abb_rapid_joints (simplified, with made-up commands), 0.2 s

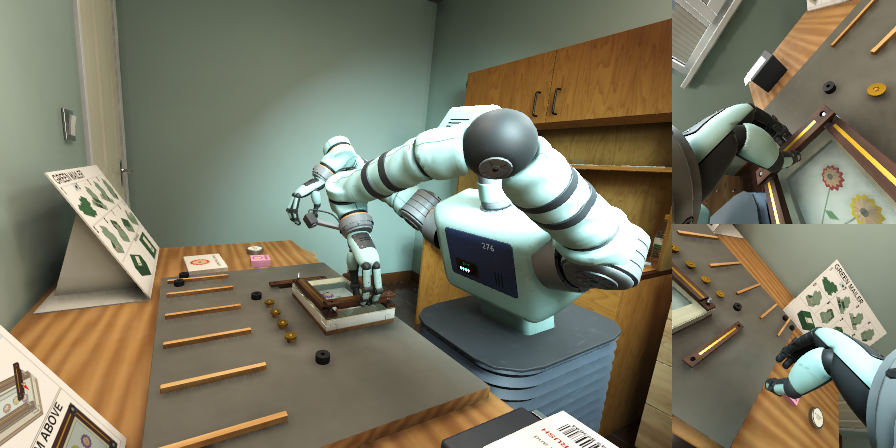R joints 150 106 -102 131 -117 90 -150, 486 -281 975, 0 0 -100, 100 0 0, 26, tips 12 20 105, 18 58 105, 3 59 105. L joints 145 31 -106 91 -108 131 -60, 495 40 895, 0 0 -100, 1 -100 0, 15, tips 13 -25 104, 17 -52 105, 3 -53 105. Torso joints 86. Base. Camera 783 514 1131, -43 -88 -19, -90 43 5
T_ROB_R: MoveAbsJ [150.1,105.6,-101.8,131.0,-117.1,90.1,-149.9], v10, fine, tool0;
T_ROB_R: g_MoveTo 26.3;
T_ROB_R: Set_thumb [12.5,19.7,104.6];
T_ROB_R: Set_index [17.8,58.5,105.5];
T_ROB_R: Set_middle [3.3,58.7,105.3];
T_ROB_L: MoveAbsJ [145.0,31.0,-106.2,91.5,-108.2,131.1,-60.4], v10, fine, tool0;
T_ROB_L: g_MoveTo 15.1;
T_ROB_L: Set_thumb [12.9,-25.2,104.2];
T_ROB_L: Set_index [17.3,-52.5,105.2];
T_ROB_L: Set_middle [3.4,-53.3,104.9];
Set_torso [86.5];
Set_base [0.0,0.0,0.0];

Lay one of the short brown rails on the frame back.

T_ROB_R: MoveAbsJ [150.1,105.6,-101.8,131.1,-117.1,90.1,-149.8], v10, fine, tool0;
T_ROB_R: g_MoveTo 26.5;
T_ROB_R: Set_thumb [12.6,19.2,104.6];
T_ROB_R: Set_middle [3.3,58.0,105.2];
T_ROB_L: MoveAbsJ [144.7,30.9,-106.1,91.7,-108.3,130.9,-59.9], v20, fine, tool0;
T_ROB_L: g_MoveTo 0.6;
T_ROB_L: Set_thumb [13.7,-40.3,99.2];
T_ROB_L: Set_index [16.8,-42.2,101.9];
T_ROB_L: Set_middle [3.7,-49.5,103.6];
